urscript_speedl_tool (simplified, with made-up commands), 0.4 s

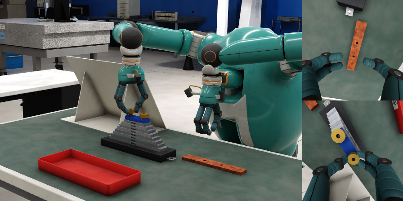R -63 359 1519, 0 100 0, -93 0 -36, 17, tips 0 -18 145, 12 17 146, -12 17 146. L 178 393 1359, -1 100 0, 51 1 86, 42, tips 0 31 132, 12 -28 130, -12 -29 130. Base. Camera 499, 0 21 98, 100 -1 0

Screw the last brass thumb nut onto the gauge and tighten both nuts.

right: speedl(in_tool([0.002, 0.001, 0.001, -0.01, 0.00, 2.22]), a=5)
right: rq_move(250)
right: set_thumb([0.000, 0.000, 0.000])
right: set_index([0.000, 0.000, 0.000])
right: set_middle([0.000, -0.002, 0.000])
left: speedl(in_tool([-0.028, 0.024, 0.054, 0.01, 0.00, 0.35]), a=5)
left: rq_move(161)
left: set_thumb([0.000, 0.000, -0.004])
left: set_index([0.000, -0.003, -0.002])
left: set_middle([0.000, 0.000, 0.000])
set_base([0.000, 0.000, 0.000])
